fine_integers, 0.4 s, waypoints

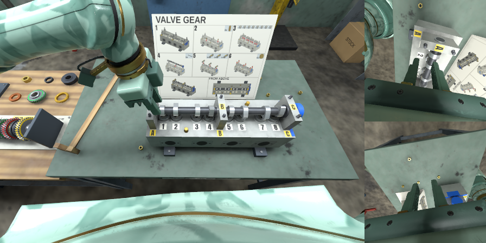R 479 -570 245, -1 20 -98, -100 -1 1, 27. L 369 48 213, -1 -21 -98, 100 -6 1, 27. Base. Head -3 61. Camera 146 -5 518, 49 -3 -87, -6 -100 0
47884,-57006,24507,-21322,21051,2242,2716,36897,4805,21287,21706,20474,-2229,2708,0,0,0,-603,10628

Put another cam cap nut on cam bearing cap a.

47879,-56976,24536,-21324,21055,2227,2716,36898,4811,21266,21709,20472,-2231,2708,-263,-2058,2179,-602,10629
